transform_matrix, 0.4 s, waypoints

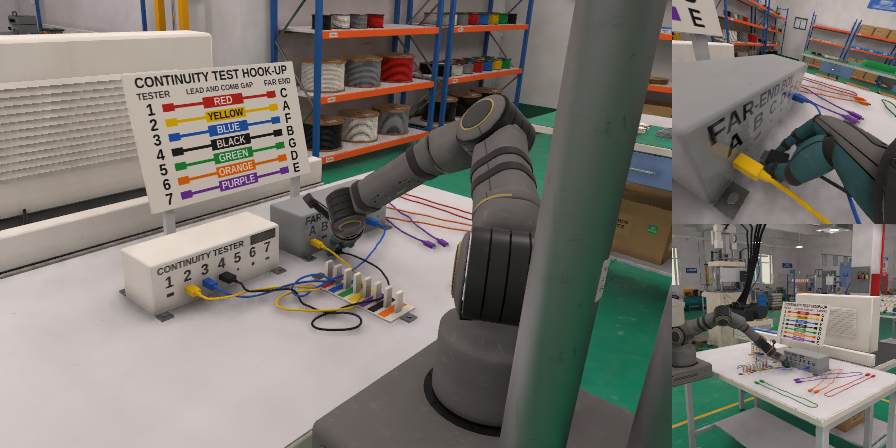R 567 -275 12, 54 2 -84, 3 -100 0, 6, tips 14 26 105, 15 53 106, 6 37 56. Base. Camera -200 564 525, 63 -68 -37, -73 -68 3
matrix: 0.840 0.030 0.541 0.567 0.024 -1.000 0.018 -0.275 0.542 -0.002 -0.841 0.012; gripper: 0.006; thumb: 0.014 0.026 0.105; index: 0.015 0.053 0.106; middle: 0.006 0.037 0.056
base: 0.000 0.000 0.000

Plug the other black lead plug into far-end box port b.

matrix: 0.837 0.021 0.547 0.565 0.016 -1.000 0.014 -0.275 0.547 -0.002 -0.837 0.051; gripper: 0.000; thumb: 0.015 0.039 0.101; index: 0.015 0.040 0.102; middle: 0.006 0.037 0.053
